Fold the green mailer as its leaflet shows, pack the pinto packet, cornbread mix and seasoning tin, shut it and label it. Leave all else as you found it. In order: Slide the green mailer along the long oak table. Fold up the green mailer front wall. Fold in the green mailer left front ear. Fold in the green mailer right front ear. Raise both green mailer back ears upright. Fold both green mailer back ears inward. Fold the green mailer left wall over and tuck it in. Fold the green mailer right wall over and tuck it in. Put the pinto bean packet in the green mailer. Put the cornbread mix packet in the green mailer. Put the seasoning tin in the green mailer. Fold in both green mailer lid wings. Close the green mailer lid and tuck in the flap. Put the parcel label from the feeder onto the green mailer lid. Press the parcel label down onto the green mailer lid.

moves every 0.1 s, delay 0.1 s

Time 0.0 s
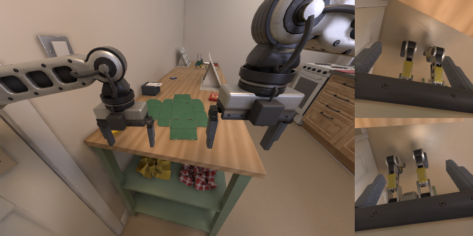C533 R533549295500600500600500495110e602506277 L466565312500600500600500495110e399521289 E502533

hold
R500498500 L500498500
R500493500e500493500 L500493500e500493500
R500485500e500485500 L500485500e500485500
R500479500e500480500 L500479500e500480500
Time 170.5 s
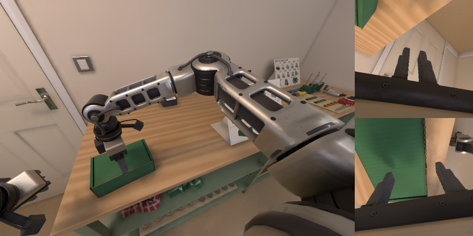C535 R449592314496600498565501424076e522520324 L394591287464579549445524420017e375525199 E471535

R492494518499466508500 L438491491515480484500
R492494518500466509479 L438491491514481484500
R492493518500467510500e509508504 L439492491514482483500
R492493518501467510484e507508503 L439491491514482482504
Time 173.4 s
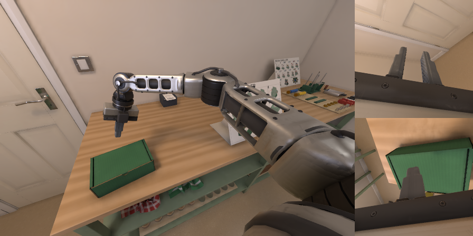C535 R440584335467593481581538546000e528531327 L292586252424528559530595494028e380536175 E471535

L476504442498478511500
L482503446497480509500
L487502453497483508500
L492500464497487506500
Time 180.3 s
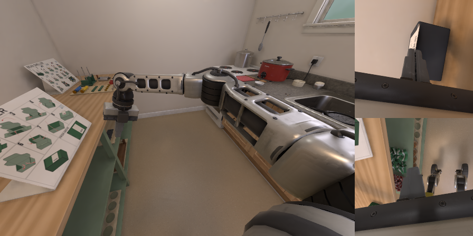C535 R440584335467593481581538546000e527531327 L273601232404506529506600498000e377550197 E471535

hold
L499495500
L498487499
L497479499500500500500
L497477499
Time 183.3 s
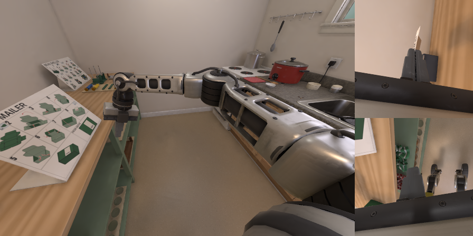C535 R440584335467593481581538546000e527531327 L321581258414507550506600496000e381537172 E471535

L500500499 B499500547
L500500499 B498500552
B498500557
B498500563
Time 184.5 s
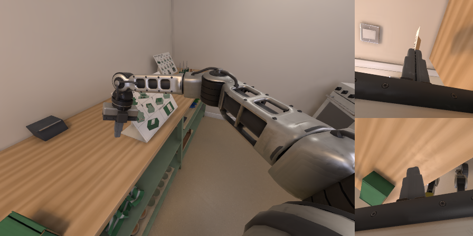C535 R440584335468593481581537546000e527531327 L321582257414507550506600496000e382537171 E471535

B498500582
R500500500 B498500581
B497500580
B497500577
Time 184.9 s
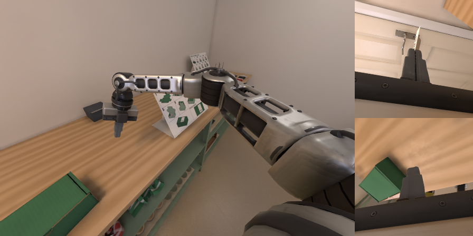C535 R439584335468593481581537546000e527531327 L321582257414507551506600496000e382537171 E471535

B498500574
B498499571
B498499568
B498500564
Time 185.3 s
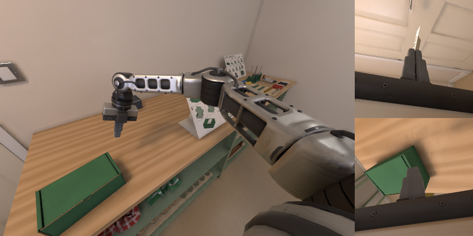C535 R439584335468593481581537546000e527531327 L321582257414507551506600496000e382537171 E471535

B498500559
B498500553
R501500501 L500500501 B499500547
B499500541
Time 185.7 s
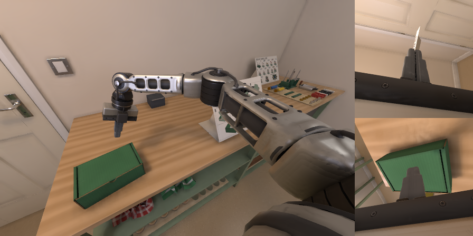C535 R439584335468593481581537546000e527531327 L321581258414507551506600496000e381537172 E471535

L500500501 B499500535
R501500500 B499500529
B499500522
L500500501 B499500515
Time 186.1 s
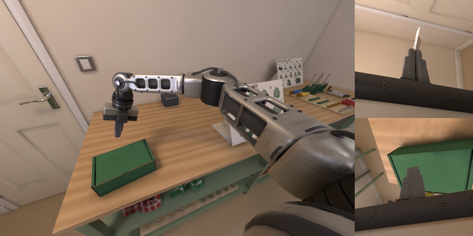C535 R440584335468593481581537546000e527531327 L321582258414507551506600496000e381537172 E471535

R501500501 L500500502 B500500507
hold
hold
hold
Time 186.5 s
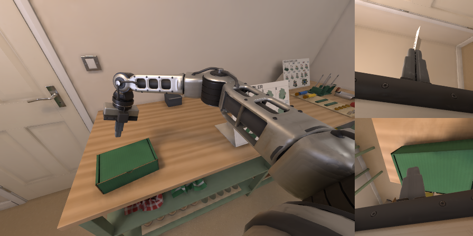C535 R440584335467593481581538546000e528531327 L321581258414507550506600496000e381537172 E471535

hold
hold
R500500500
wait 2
R509500504500502500500 L512500505500503500500
R517500507500504500500 L526501511500506500500
R513500505500503500500 L541501518500509500500
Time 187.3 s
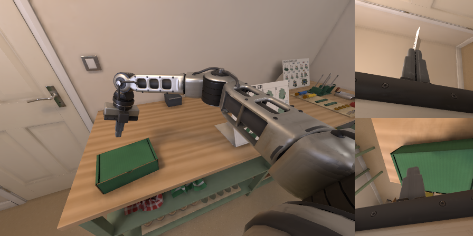C535 R444584337467593482582537543000e532530328 L327582261416507554506600496000e382537172 E471535

R504500501 L551502523500512500500
L557503526500514500500
L560503527499515500500
L562502527500515499500
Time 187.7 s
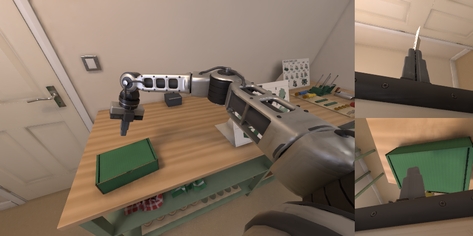C535 R445584337467593483583537542000e533530328 L348583270427508568505600495000e381538174 E471535

L562502526500515499500
L561502527500515500500e492506522
L561502527500515500500
L561502526500514500500
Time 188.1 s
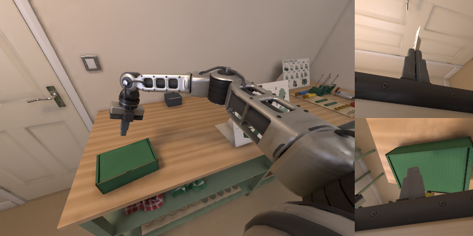C535 R445584337467593483582537542000e533530328 L375584281444508583505600493000e378541183 E471535

L562503525500514500500
L562502526500515500500e496513541
L562502526500515500500e498513544
L562502525500515500500e502515545
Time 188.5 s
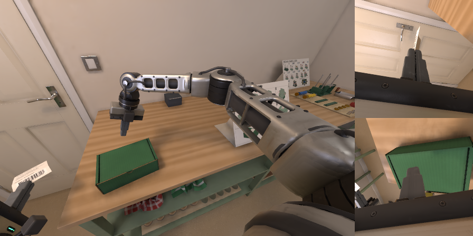C535 R445584337467593483582537542000e533530328 L403584293464508593503600492000e376548201 E471535

L562502524500515500500e507517546
L562502524501515500500e510517546
L562502525501515500500e514516547
L560502524500514500500e517514545
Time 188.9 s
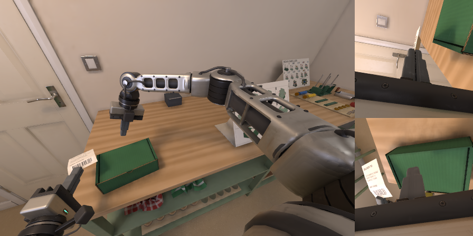C535 R445584337467593483582537542000e533530328 L431585303485507599501600493000e380555221 E471535

L556502522500513500500e518511541
L545502516500511500500e516508531
L532501511500508500500e512505521
L516500506
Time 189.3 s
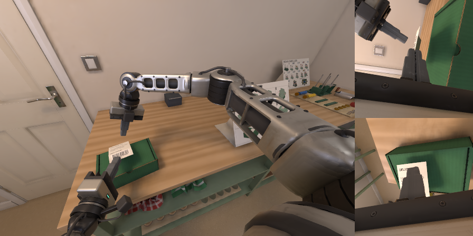C535 R445584337467593483582537542000e533530328 L454586312504507600499600493000e387559236 E471535

hold
hold
hold
hold
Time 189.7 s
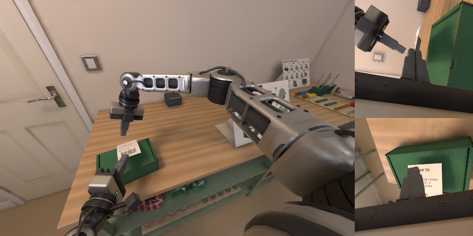C535 R445584337467593483582537542000e533530328 L456586313505507600499600493000e388559237 E471535

hold
R501506499 L500507500
R502512497 L501514501
R502516496 L501518501
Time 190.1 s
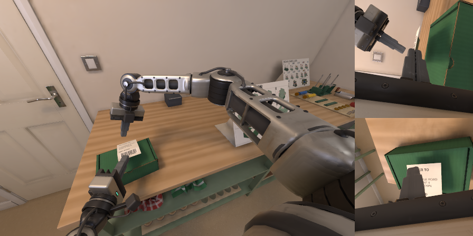C535 R445586337467593483582537542000e533532328 L456589313505507600499600493000e389561237 E471535

R502518496 L501518501
R502517496 L500518501
R502514496 L500516501e504506502
R501515498 L501509501
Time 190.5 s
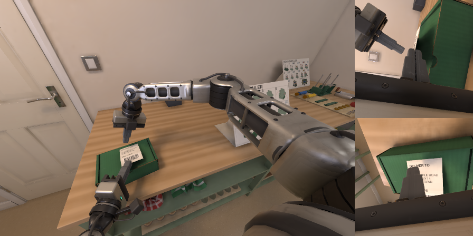C535 R446593335467593483582537542000e534535328 L456597313505507600499600493000e391565237 E471535

R500516500
R500515500 L499500500
R500513500
R500511500
